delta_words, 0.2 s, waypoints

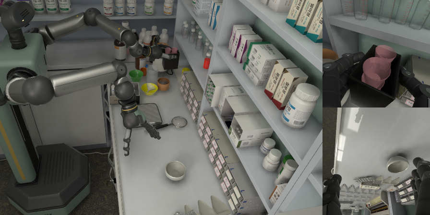R -27 841 753, 31 88 -35, 75 0 67, 126, tips 0 -75 145, 23 74 147, 0 74 147, -23 74 147. L 105 797 1425, 83 30 48, 52 -6 -85, 61, tips 0 45 145, 23 -29 146, 0 -34 147, -23 -39 147. Camera 992, 4 65 76, 100 -7 0

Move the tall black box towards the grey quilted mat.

R up 1 ccw 1 L left 22 up 32 near 58 tipnear 2 cw 9 tipright 1 close 15t500482498i500504499m500511498r500516498
